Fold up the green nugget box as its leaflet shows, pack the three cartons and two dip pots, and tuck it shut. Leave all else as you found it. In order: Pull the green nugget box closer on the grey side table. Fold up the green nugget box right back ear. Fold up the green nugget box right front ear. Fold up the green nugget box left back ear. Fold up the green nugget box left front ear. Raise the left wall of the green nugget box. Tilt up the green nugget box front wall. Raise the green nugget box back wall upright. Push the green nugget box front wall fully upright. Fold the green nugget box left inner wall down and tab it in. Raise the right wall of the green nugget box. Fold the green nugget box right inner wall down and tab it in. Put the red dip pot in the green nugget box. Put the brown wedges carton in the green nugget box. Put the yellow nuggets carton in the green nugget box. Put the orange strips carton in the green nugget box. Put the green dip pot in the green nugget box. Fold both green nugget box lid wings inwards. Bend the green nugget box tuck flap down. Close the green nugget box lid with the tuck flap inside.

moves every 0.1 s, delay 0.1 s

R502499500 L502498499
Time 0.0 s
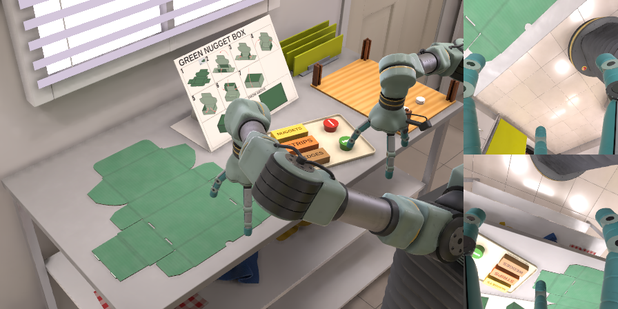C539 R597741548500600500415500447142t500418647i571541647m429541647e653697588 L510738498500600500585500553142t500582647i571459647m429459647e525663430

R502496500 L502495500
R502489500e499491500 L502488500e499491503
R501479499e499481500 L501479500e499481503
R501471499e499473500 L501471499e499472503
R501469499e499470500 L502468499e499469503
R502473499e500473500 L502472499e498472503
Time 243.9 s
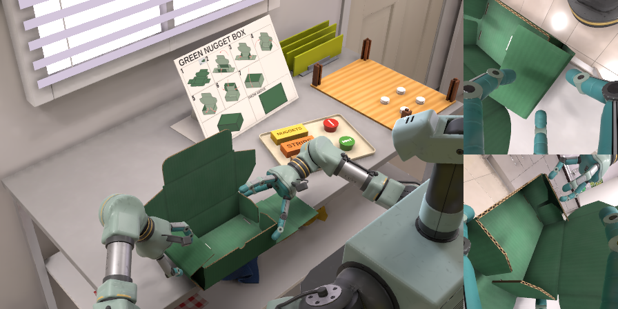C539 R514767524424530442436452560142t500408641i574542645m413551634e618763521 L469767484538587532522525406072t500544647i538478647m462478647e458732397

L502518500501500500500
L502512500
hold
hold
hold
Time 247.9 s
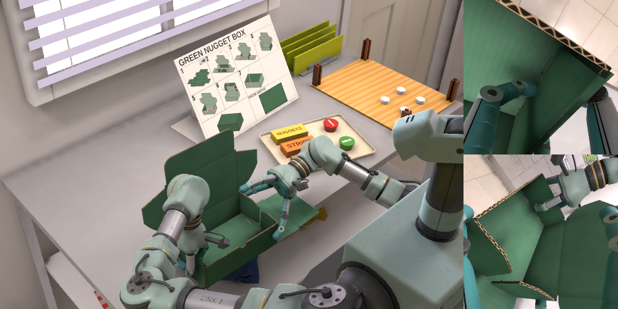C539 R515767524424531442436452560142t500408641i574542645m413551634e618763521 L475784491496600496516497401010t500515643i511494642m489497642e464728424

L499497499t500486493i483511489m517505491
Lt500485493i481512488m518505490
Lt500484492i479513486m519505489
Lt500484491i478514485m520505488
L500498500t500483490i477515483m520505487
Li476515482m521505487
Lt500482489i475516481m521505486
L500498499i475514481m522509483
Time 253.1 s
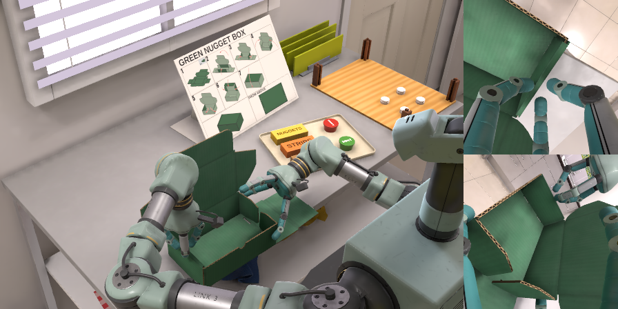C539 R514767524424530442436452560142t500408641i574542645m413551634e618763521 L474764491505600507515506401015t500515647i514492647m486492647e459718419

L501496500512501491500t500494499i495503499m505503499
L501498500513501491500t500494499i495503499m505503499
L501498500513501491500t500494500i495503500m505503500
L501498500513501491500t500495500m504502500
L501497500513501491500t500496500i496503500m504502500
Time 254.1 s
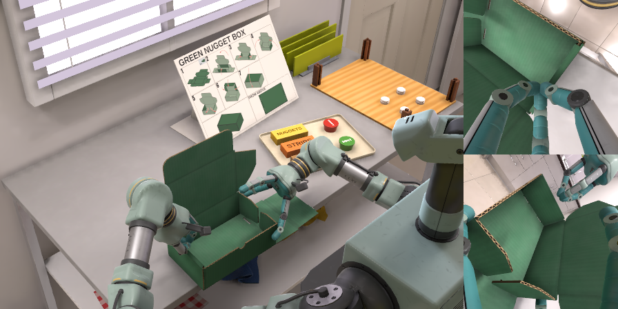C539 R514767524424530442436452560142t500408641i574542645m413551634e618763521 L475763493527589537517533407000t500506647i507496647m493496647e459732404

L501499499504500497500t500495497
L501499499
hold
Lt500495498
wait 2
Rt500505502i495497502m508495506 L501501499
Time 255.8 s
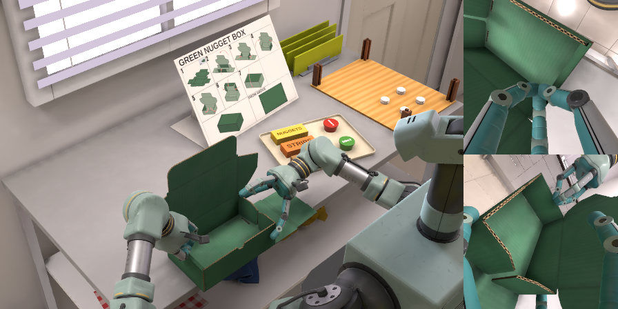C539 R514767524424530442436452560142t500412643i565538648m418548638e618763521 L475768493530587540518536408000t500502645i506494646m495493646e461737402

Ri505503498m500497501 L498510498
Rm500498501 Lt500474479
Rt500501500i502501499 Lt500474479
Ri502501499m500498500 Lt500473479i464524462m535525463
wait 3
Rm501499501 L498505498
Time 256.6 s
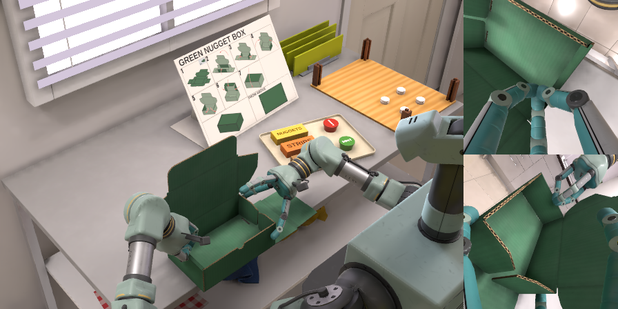C539 R514767524424530442436452560142t500412643i571541646m417548637e617763521 L476768493529587540518536408000t500501644i505493646m495493646e461737402

L498502497
L498496497
L499490496
Rm500499500 L500486496
Rt500501501i502501499m501499501 L502484496
Ri500500501 L502487496
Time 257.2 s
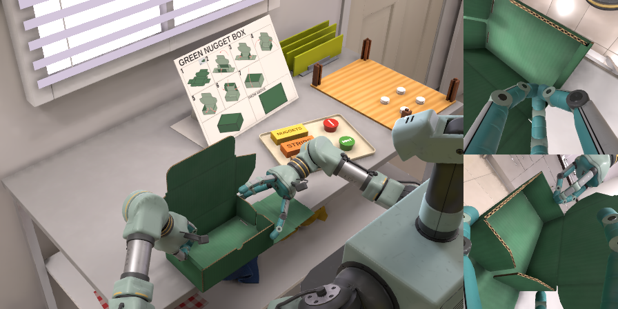C539 R514767524424530442436452560142t500412643i572541646m417548638e618763521 L475766492529587539518535408000t500502645i505494646m495494646e460735402

L501492496
Ri499499501
hold
hold
Lt500474480i467522466m533522467
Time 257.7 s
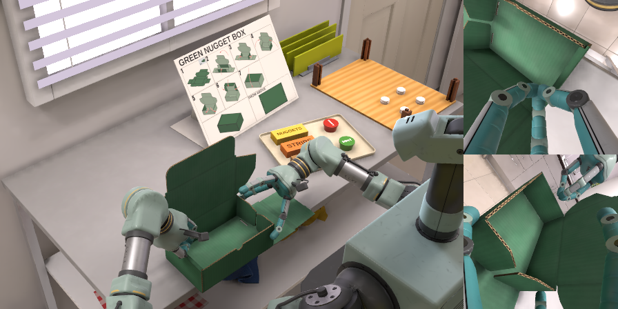C539 R514767524424530442436452560142t500412644i571541647m417548638e618763521 L475764491529587539518535408000t500502645i505494646m495494646e459733401

Lt500480485i472518475m527518475
Lt500486490i479514483m521514483
Lt500492494i486509490m513510490
Lt500498498i494504496m505504496
Lt500500499i498501499m501501499
Lt500500499m502501499
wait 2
L500498498i497502498
L498499497
L498499496t500501501i499501500m501500501
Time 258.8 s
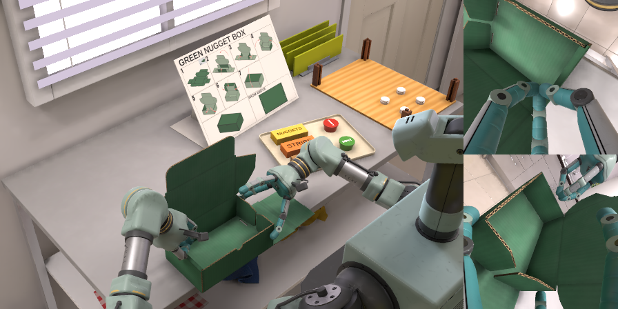C539 R514767524424530442436452560142t500412644i571541647m417548638e618763521 L475764491529587539518535408000t500506645i507495647m493494646e459733401

L498501496
L499504497m502501501
L499507498t500497497i492504495m508504495
L500509499t500484489i477513482m523513481
L500510499t500474479i466519466m534518465e505510502
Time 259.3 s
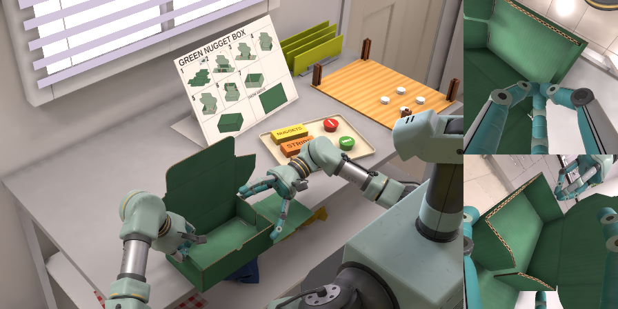C539 R514767524424530442436452560142t500412644i571541647m417548638e618763521 L474766490529587539518535408000t500506644i506496646m495495646e459734400

L500511499t500480485i471515474m528515474
L500512498t500487491i479512483m520512483
L499512498t500479484i469518469m529518470
L499513499t500476482i465520464m532521465
hold
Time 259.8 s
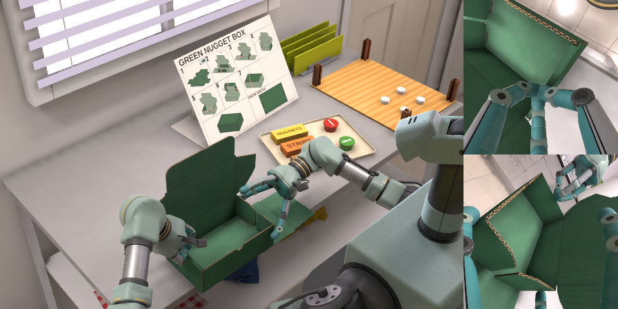C539 R515767524424530442436452560142t500413644i571541647m417548638e618763521 L474767490529587540518536409000t500502641i506495645m497493644e460737399

L499512499i465521464m532522466
Lt500477484m532523466
hold
hold
Li464522464
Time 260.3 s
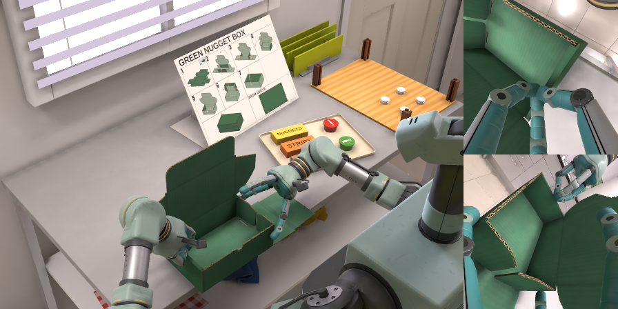C539 R514767524424530442436452560142t500413644i571541647m417548638e617763521 L474768490529587540518537409000t500501641i506495645m497493644e460737399

Ri501501499 Lt500477484m533524466
Rt500499499i503502498m503498502
Rt500497498i506504496m504498503 Lm533525465
Ri506504496
Rm505497504
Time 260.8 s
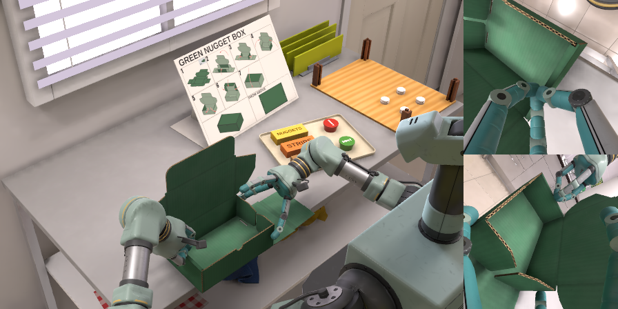C539 R514767524424530443436452560142t500411642i576544643m418548639e617763521 L474768490529587540518537409000t500501642i506495646m497492645e460737399

Rt500499499m505497504
Rt500495497i504502496m502499501
hold
hold
Rt500499499m502498501
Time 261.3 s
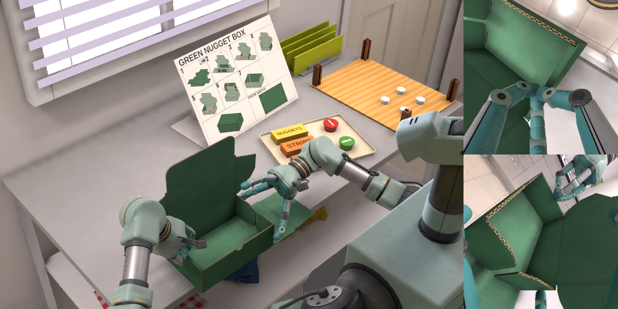C539 R515767524424530443436452560142t500406639i581547639m418548639e617763521 L474768490529587540518536409000t500501642i506495646m497492645e460737399

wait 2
Rt500496497i504502497m499500498 L499510500
L499509500
Rt500493494i507504495m495503495 L499504501
Rt500495496m494503496 L500497501
Rt500493494i507504495m492505494 L502490502497500502500t500477483
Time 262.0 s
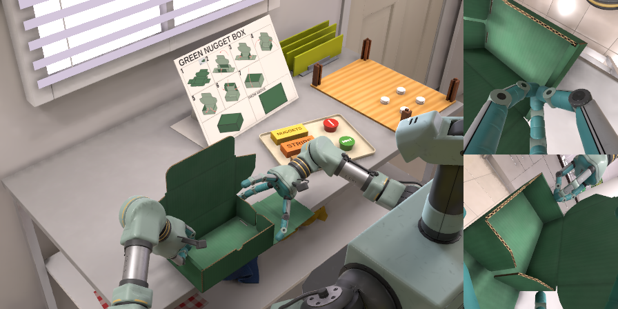C539 R514767524424530442436452560142t500400634i586550635m415549635e617763521 L474767490529587540518536408000t500501642i506495646m497493645e460736400

Rm494504496 L505484504495499503500
R503497500t500494494i507504495m492505494 L510482507491499506500t500476481i464522463
R506495502m494504495 L514485510486498509500t500475481
R512492507 L517492512482498513500
R518488513t500498499 L517499514480497514500
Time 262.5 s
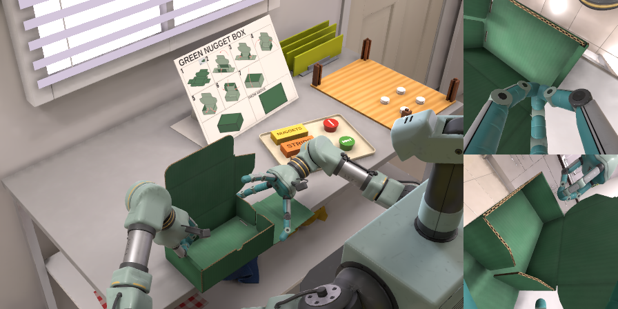C539 R515766525424530442436452560142t500393628i596555628m407554630e619762522 L476763493521594528517525405000t500502643i506496646m496494645e458728409

R523487518503498500500t500509509i491495506m508495506 L516505514479497515500
R526487520507495500500t500513511i488493509m511493508 L515510513480497514500
R526490519512492501500t500511509i489494508m511493508 L512520510482498513500t500480485i468519471m529520472e518491547
R525493517517489501500t500513509i490494508m509495507 L509533507487498510500t500486490i475515479m523517480
R524496515519487501500t500512508i490494508m511494508 L506544504492499507500t500492494i482511487m516512487
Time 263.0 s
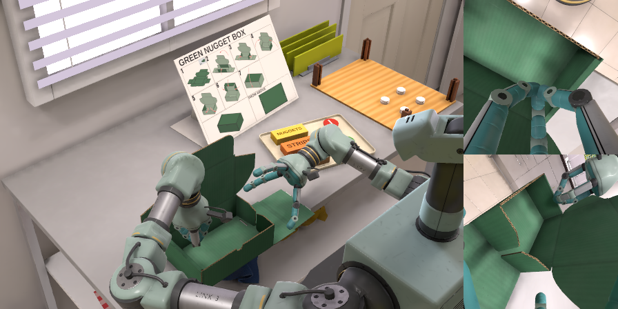C539 R524763531427534441433448553142t500404638i585549637m417548638e624756527 L481767497504600505517504402000t500503643i506496646m496494646e463720427

R523497514521486500500t500512507i489493508m510495507 L503550501t500498498i489506493m508507494
R523498514522486500500t500510504i488493506m510494506 L501546499t500503501i497500499m500502499
R522497514522486500500t500508502i489494504m510494503 L500536498
R523498514522486501500i491495502m509495502 L500524498500500500500
R523497514522485501500t500503500i489494500m511493500 L501513499
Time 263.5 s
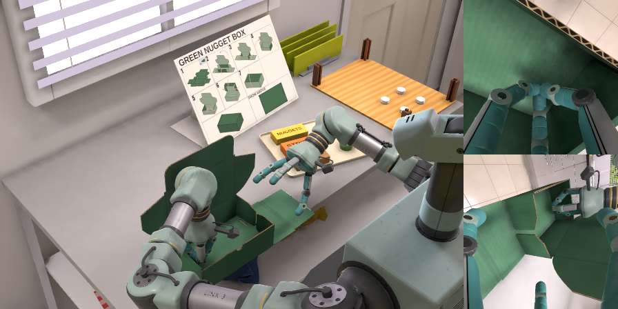C539 R533762538437551441426436523142t500421647i568539646m432539647e626749533 L482785498500600500518500402000t500507644i507496647m494494646e468730429

R523498514522485501500t500504500i489494500m510494500 L501506499
R523498514522485500500t500507500i490494500m510494500
R522498514522486500500t500510500i489494500m510494500e502488508 Lm503501499
R522498514522486500500t500510500i491495500m509495500 L500505498
R521500509521486500500t500509500i495497500m504498500
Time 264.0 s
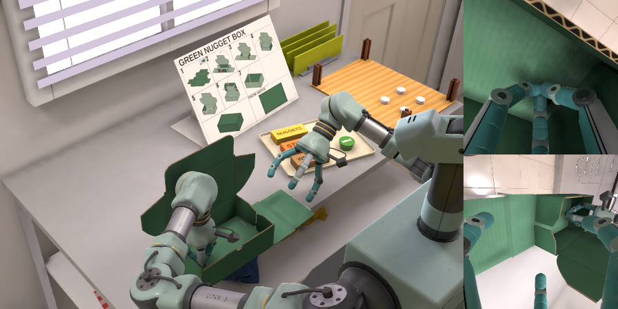C539 R543763544449569448426434485107t500433647i551529646m449529647e629743537 L482786498500600500518500402000t500508645i507497646m493495646e468731429

R518504502521486500500t500508500i497498500m503498500
R515510491521486500500t500508500m502499500
R511517480522486500500t500501500i493496500m506496500
R510525477519487501500t500512500i479488498m521488498
R511534482515490500500t500501500i499500500m501499500e508525482 Lm504501499
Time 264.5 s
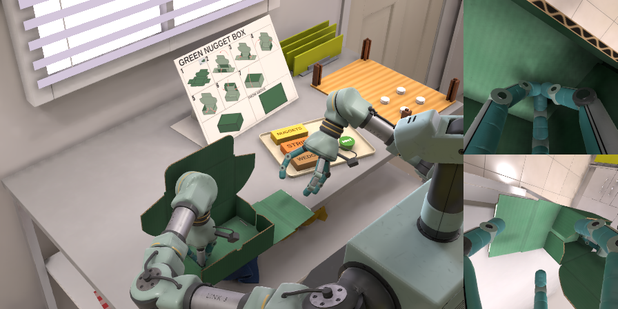C539 R549767543457581460431442457093t500441647i545526646m454526647e633745535 L482786498500600500518500402000t500508645i507497646m493496646e468731429

R510539490510493500500t500502499i506504500m494503500
R507540495
R499534494
R490523490
R484506486t500501500i500499500m501500500
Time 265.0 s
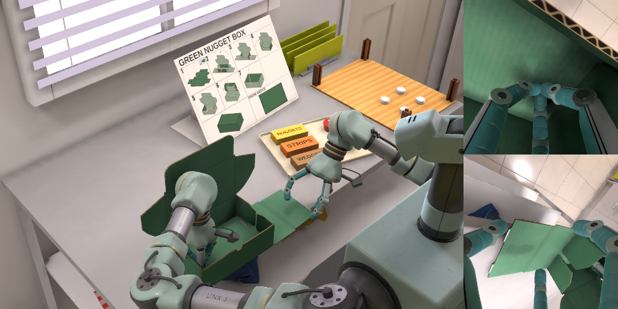C539 R551782539460585465435447445094t500445646i547528646m452527647e634754528 L482786498500600500518500402000t500508645i507497646m494496646e468731429

R483489486i499499500
R485472489t500503500i497498500m503499500e486490510
R487459493t500512500i486492499m514492499
R487453494t500522498i475486496m525486496
R483451493t500531493i464479488m536479488
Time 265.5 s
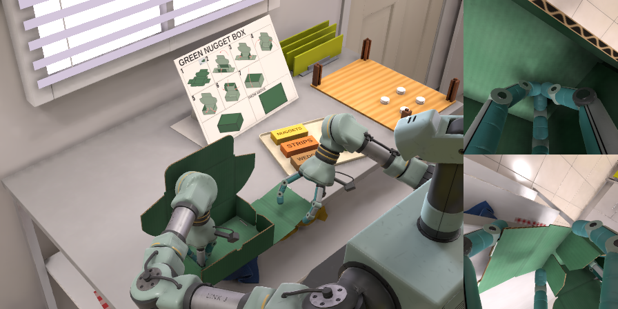C539 R546775535460585466435447445078t500451646i540523646m460523646e630750532 L482786498500600500518500402000t500508645i507497646m494496646e468731429

R479452491t500499501i505503501m495503501
R475454490t500488503e472473517
R471457488i519511506m481511506e466475514
R466462485501500499500t500493501e460477511
R462467482t500501500i500500501m501500500e456478508
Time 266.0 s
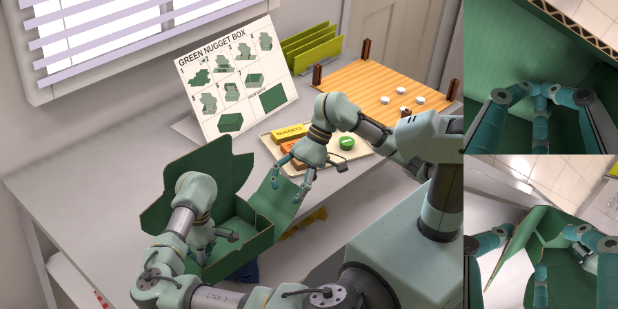C539 R537757532460585466435447445073t500452647i537521647m463521647e620739539 L482786498500600500518500402000t500508645i507497646m494496646e468731429

R459472481502500498500t500504500i499500500m501499500e453479505
R457479479502500498500t500503499i495497499m505497499e451481501
R456486477503500497500t500514497i481489495m518489495e450486496
R457495476503500497500t500523494i472484489m528484489
R460502476503500497500t500526493i471483486m529483486
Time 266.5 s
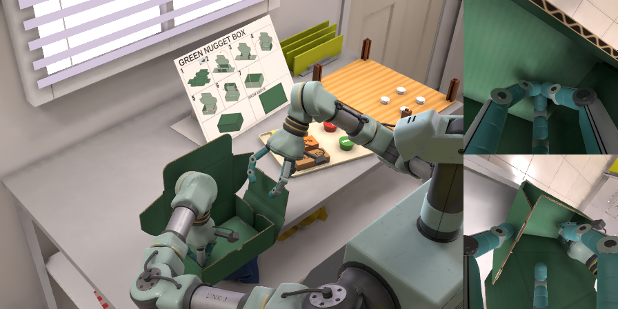C539 R521749525463587468433451444052t500459646i526515645m473515644e602732540 L482786498500600500518500402000t500508645i507497646m494496646e468731429

R466510479504500496500t500496502i514508504m487508504
R472516482505500495500t500485505i523513509
R477520484507500493500t500480506
R480523485508500492500t500488502
R482525486509500490500
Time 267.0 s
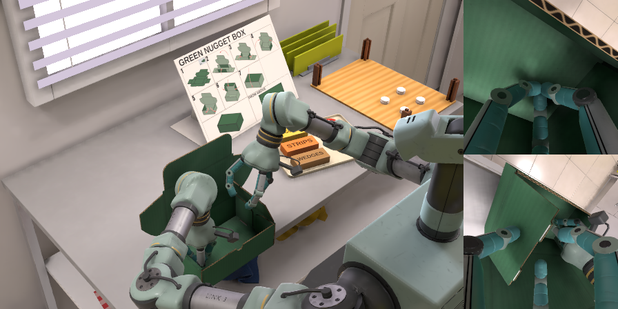C539 R509754518469591474430459441063t500458648i533519647m468519646e588731535 L482786498500600500518501402000t500508645i507497646m494496646e468731429

R485527487509500489500e471502484 Lm504501499
R488527489509500489500t500499500
R492526491508500490500t500501500
R495521494507500493500
R497513496t500503499
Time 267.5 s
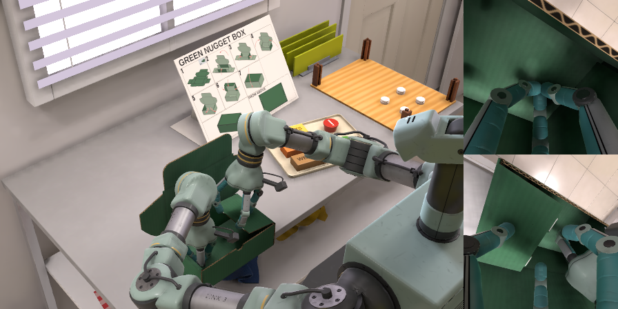C539 R504763514483597485426477437068t500454647i534520647m466520647e579731530 L482786498500600501518501402000t500508645i507497646m494496646e468731429

R499507498t500504499
Rt500504499
Rt500503500
hold
hold
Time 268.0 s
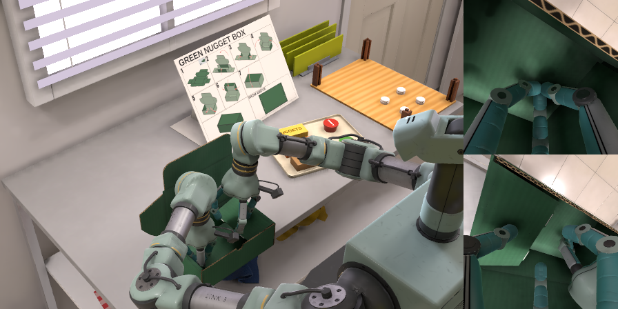C539 R503766513485598488425481436064t500460646i534520647m466520647e578732530 L482786498500600501518501402000t500508645i507497646m494496646e468731429

Rt500501500
hold
R502496501499502500500i498499500m501499500 Li496499499
R504488503497505500500t500509498i487493497m512493497
R508477506495509500500t500521494i473485489m526485490
R513464510492514500500t500531488i463479479m537478480 Lt500498500
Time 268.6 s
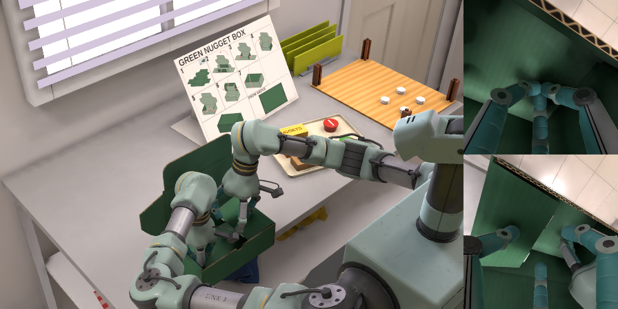C539 R504765514485598487424480439050t500466645i528516646m472516645e579730531 L482786498500600501518501402000t500508645i507497646m494496646e468731429

R520459517489518500500t500494503i508505503m492504503
R528462525487521500500t500481507e532479524
R537469533487522500500t500473509m477514510e542487524
R543477538487523501500t500483503i511506503
R546481540487523501500t500495500
